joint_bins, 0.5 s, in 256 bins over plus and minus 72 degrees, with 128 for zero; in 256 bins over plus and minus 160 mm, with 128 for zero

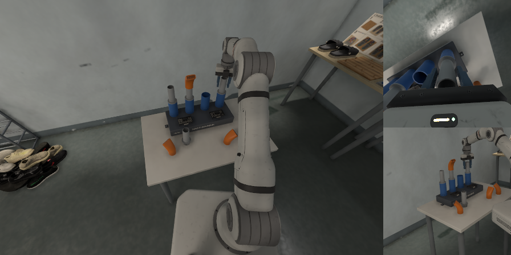R joints -1 51 58 0 71 6, 756 13 217, 0 0 -100, -8 -100 0, 49. Torso joints 448. Base. Camera -1 155 753, 62 4 -79, 6 -100 0

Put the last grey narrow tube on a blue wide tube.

129 115 125 128 144 122 127 128 128 128 128
